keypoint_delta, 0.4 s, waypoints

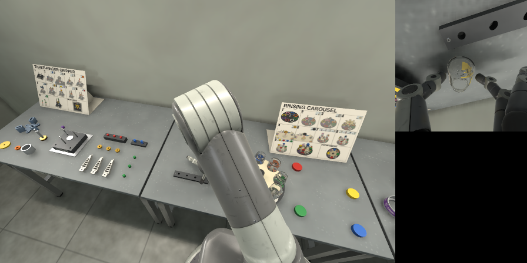R 74 819 488, 10 87 48, -86 -17 49, 67, tips 0 -47 176, 30 125 157, 0 44 178, -30 120 161. Base. Camera 853, 0 75 67, 100 0 0

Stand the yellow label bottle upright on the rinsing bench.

R519487526472522450465520455t500499500i500500501m500500500r500503497 B500500500
